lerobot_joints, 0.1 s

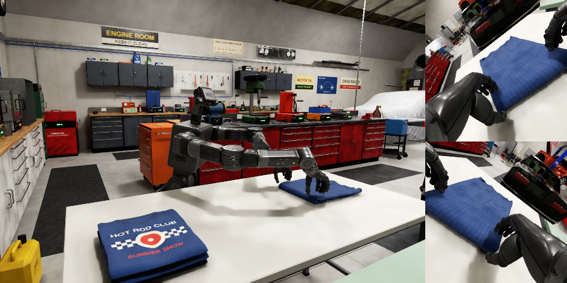R joints 96 34 -84 49 115 -59 -38, 697 -222 860, -1 14 -99, 68 72 10, 53, tips 15 13 124, 21 81 125, 4 81 125, -12 82 122, -28 83 109. L joints 100 -2 -93 81 50 -102 117, 563 -67 859, 15 -3 -99, -81 -57 -10, 54, tips 15 -13 124, 21 -81 125, 4 -82 125, -13 -82 122, -27 -84 109. Torso joints 183. Base. Camera 515 -1481 1287, -23 96 -16, 97 24 1
{"right_j1.pos": 96.0, "right_j2.pos": 34.4, "right_j3.pos": -84.3, "right_j4.pos": 49.4, "right_j5.pos": 115.3, "right_j6.pos": -58.8, "right_j7.pos": -38.3, "right_grip.pos": 56, "right_thumb_x.pos": 15.0, "right_thumb_y.pos": 12.9, "right_thumb_z.pos": 124.4, "right_index_x.pos": 20.5, "right_index_y.pos": 81.0, "right_index_z.pos": 125.3, "right_middle_x.pos": 3.7, "right_middle_y.pos": 81.3, "right_middle_z.pos": 125.2, "right_ring_x.pos": -12.4, "right_ring_y.pos": 82.1, "right_ring_z.pos": 121.8, "right_little_x.pos": -27.9, "right_little_y.pos": 83.5, "right_little_z.pos": 109.1, "left_j1.pos": 100.2, "left_j2.pos": -2.1, "left_j3.pos": -93.3, "left_j4.pos": 81.4, "left_j5.pos": 50.3, "left_j6.pos": -101.9, "left_j7.pos": 117.0, "left_grip.pos": 56, "left_thumb_x.pos": 15.2, "left_thumb_y.pos": -12.6, "left_thumb_z.pos": 124.3, "left_index_x.pos": 21.0, "left_index_y.pos": -80.9, "left_index_z.pos": 125.2, "left_middle_x.pos": 4.1, "left_middle_y.pos": -81.6, "left_middle_z.pos": 125.2, "left_ring_x.pos": -12.7, "left_ring_y.pos": -82.1, "left_ring_z.pos": 121.6, "left_little_x.pos": -27.4, "left_little_y.pos": -83.6, "left_little_z.pos": 109.4, "t1.pos": 182.9, "forward.pos": 0.0, "left.pos": 0.0, "turn_left.pos": 0.0}

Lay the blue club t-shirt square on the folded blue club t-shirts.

{"right_j1.pos": 95.9, "right_j2.pos": 34.3, "right_j3.pos": -84.3, "right_j4.pos": 49.4, "right_j5.pos": 115.3, "right_j6.pos": -58.7, "right_j7.pos": -38.3, "right_grip.pos": 56, "right_thumb_x.pos": 15.1, "right_thumb_y.pos": 12.5, "right_thumb_z.pos": 124.4, "right_index_x.pos": 20.5, "right_index_y.pos": 81.2, "right_index_z.pos": 125.3, "right_middle_x.pos": 3.7, "right_middle_y.pos": 81.1, "right_middle_z.pos": 125.1, "right_ring_x.pos": -12.5, "right_ring_y.pos": 81.9, "right_ring_z.pos": 121.8, "right_little_x.pos": -27.8, "right_little_y.pos": 83.3, "right_little_z.pos": 109.2, "left_j1.pos": 100.2, "left_j2.pos": -2.1, "left_j3.pos": -93.4, "left_j4.pos": 81.4, "left_j5.pos": 50.3, "left_j6.pos": -101.9, "left_j7.pos": 117.0, "left_grip.pos": 56, "left_thumb_x.pos": 15.3, "left_thumb_y.pos": -12.4, "left_thumb_z.pos": 124.3, "left_index_x.pos": 21.0, "left_index_y.pos": -81.1, "left_index_z.pos": 126.0, "left_middle_x.pos": 4.1, "left_middle_y.pos": -81.7, "left_middle_z.pos": 125.2, "left_ring_x.pos": -12.7, "left_ring_y.pos": -81.9, "left_ring_z.pos": 121.6, "left_little_x.pos": -27.3, "left_little_y.pos": -83.1, "left_little_z.pos": 109.4, "t1.pos": 182.9, "forward.pos": 0.1, "left.pos": 0.2, "turn_left.pos": 0.0}
